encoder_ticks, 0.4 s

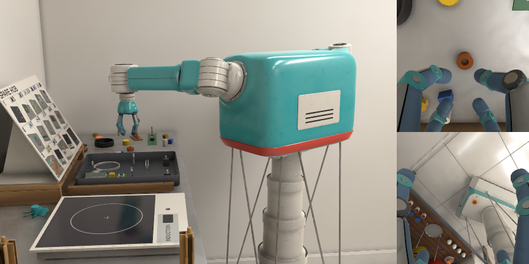R joints 72 77 -68 121 -87 84 81, 392 -302 927, -1 1 -100, -93 37 1, 126, tips 0 -73 123, 72 0 123, 0 72 123, -72 0 123. L joints 77 49 -73 66 -90 84 -42, 579 297 883, -1 0 -100, 27 -96 0, 39, tips 0 26 124, 26 0 123, 0 -26 123, -26 0 123. Torso joints 416. Base. Camera -974 1045 1296, 80 -56 -24, -58 -82 0
2866,2923,1271,3427,1055,3001,2973,126,0,-73,123,72,0,123,0,72,123,-72,0,123,2928,2604,1216,2802,1022,3005,1570,39,0,26,124,26,0,123,0,-26,123,-26,0,123,416,0,0,2048

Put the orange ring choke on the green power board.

2865,2923,1271,3426,1055,3001,2973,126,0,-73,123,72,0,123,0,72,123,-72,0,123,2930,2584,1214,2777,1018,3001,1562,39,0,26,124,26,0,123,0,-26,123,-26,0,123,416,0,0,2048
